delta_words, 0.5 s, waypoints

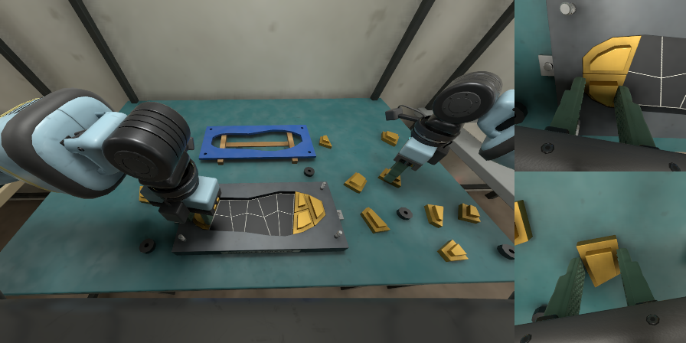R 365 362 283, 1 100 -1, 72 0 69, 35. L -124 345 152, 0 100 0, 99 0 -17, 32. Base. Head 0 52. Camera 388, 0 78 62, 100 0 0

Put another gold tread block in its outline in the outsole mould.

R right 1 down 1 away 1 close 22 L up 1 B500500500
